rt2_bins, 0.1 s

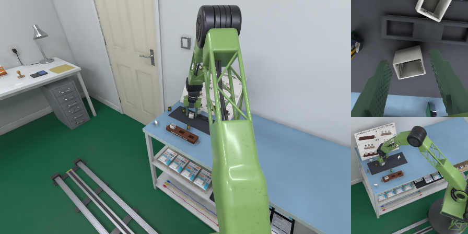R 881 -71 825, 0 0 -100, -44 -90 0, 50. Head -9 39. Camera 25 181 1525, 77 -12 -63, -16 -99 0

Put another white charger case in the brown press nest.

0 128 128 128 128 128 128 194 128 128
